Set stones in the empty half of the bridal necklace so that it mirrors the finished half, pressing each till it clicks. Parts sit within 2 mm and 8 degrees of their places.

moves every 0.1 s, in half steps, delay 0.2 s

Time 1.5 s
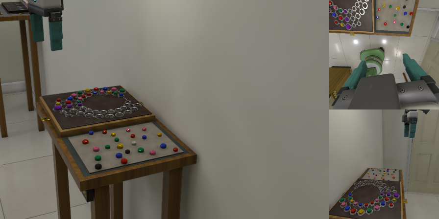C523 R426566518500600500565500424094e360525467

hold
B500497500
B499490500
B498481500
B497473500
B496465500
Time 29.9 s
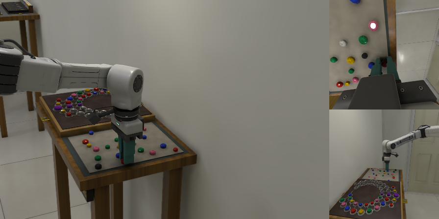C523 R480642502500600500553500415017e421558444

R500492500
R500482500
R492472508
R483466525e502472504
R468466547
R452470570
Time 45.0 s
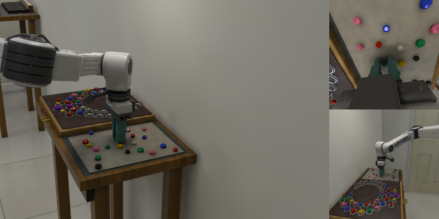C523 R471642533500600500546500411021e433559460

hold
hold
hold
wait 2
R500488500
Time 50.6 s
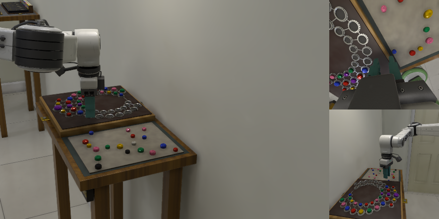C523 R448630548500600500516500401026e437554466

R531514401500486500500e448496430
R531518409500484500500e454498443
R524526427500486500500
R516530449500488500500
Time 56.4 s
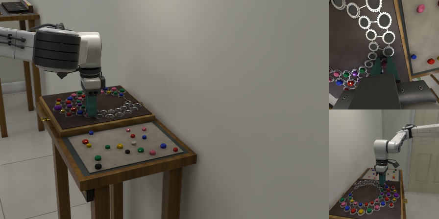C523 R445635564500600500533500406017e442558480

R498498500500500500505
hold
hold
R500494500
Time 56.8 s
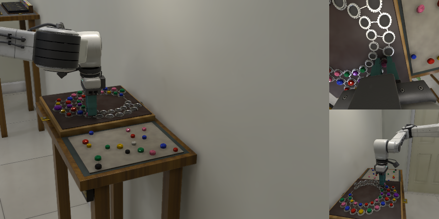C523 R445635564500600500533500406021e442558480

R500484500
R494476502
R482474511
R467478521500500500479e507480518
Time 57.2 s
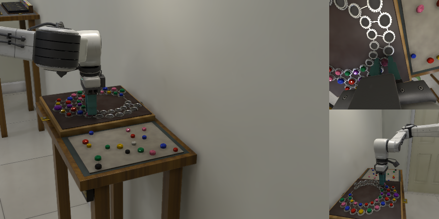C523 R445634564500600500533500406022e442557480

R449488530
R443498534
R451508530
R467512519
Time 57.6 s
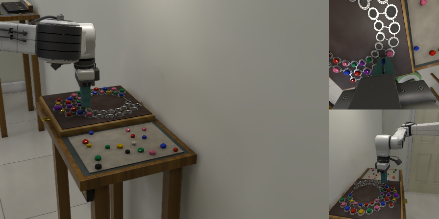C523 R439629568500600500533500406004e443554484

R480514511
R490514504
R496512502
R500514500
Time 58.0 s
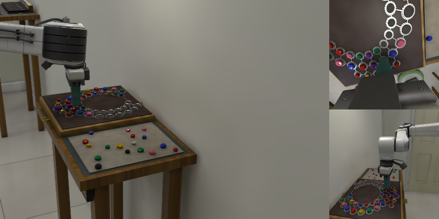C523 R431631572500600500533500406000e445557489

R500518500
R500522500
R500528500
R500524500
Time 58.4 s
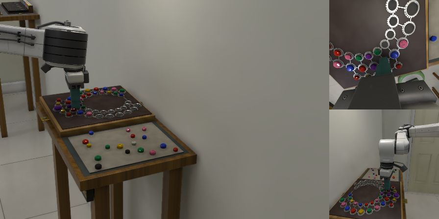C523 R431634573500600500533500406000e445559490

R500512500e502500500
R500504500
hold
hold
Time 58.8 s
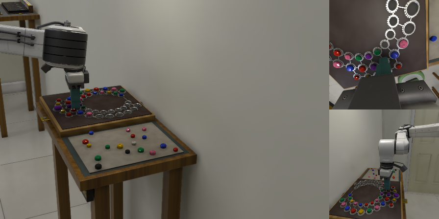C523 R431634573499600500533500406000e445558490

R500492500
R504482498
R522476489
R543478479500500500521
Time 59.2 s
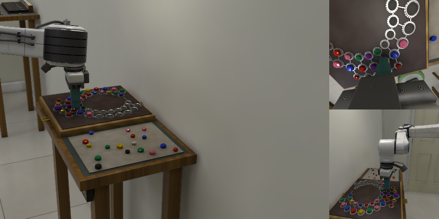C523 R430634573500600500533500406000e445558490

R569486466500500500500
R587492459e486484454
R597500453
R600502453
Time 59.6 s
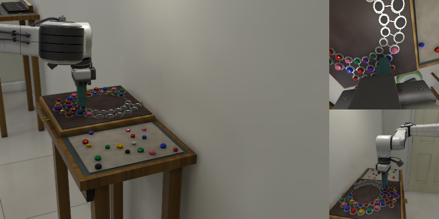C523 R441629567500600500533500406000e443554482

R600506451
R597514453e493504480
R591522455e496510486
R581526461e498516492
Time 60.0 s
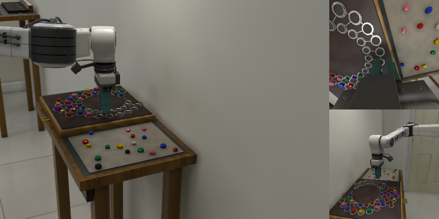C523 R460630559500600500533500406021e441555477

R559532472e502520500
R537530483
R516524491
R506516498
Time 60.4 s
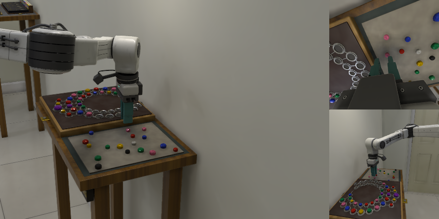C523 R476635551499600500533500406021e441557475

hold
hold
hold
hold
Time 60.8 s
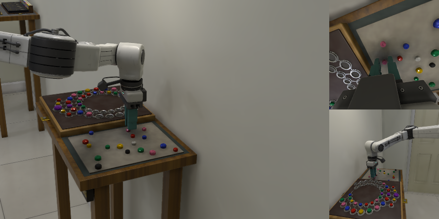C523 R479639550500600500533500406021e441560476

hold
R498506500
R498512500
R498512500
R500508500
hold
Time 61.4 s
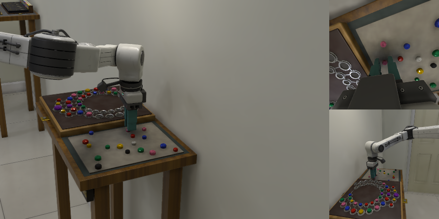C523 R478640550500600500533500406021e441561476

hold
R498498500500500500479
hold
hold
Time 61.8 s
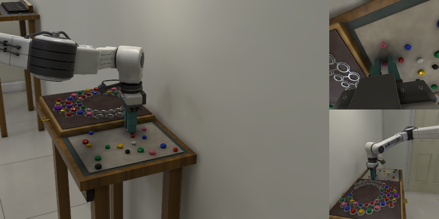C523 R478642550500600500533500406021e441561476

hold
R500500500
hold
R500498500
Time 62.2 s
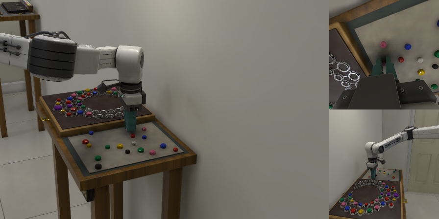C523 R478641550500600500533500406012e441561476

R500488500
R498476502
R484464509
R467456521500502500500
R443458540500504500500
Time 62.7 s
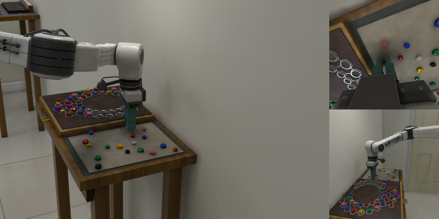C523 R478638550500600500533500406012e441560475

R422466555500504500500e507472520
R408478563500504500500e511476534
R406486565500504500500e513490542
R412494563500504502500e513498542
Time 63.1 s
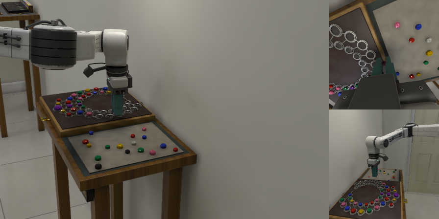C523 R465630559501600500531500405012e441555477

R420504555500504502500
R437510542500504502500
R457514529500504500500
R476516515
